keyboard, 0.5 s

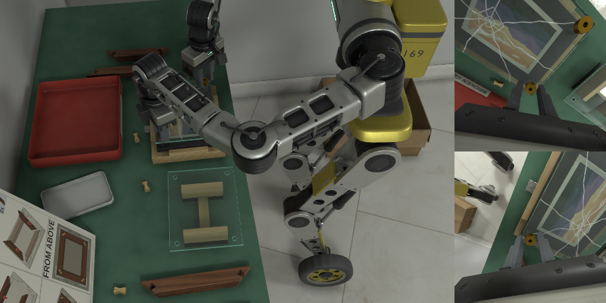R -60 900 935, 0 100 0, -68 0 -73, 28. L -163 900 745, 0 100 0, 51 0 -86, 28. Base. Camera 1834, 0 80 61, 100 0 0

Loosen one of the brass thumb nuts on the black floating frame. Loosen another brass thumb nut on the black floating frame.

R> f1 e37 x28 L> e36 x28
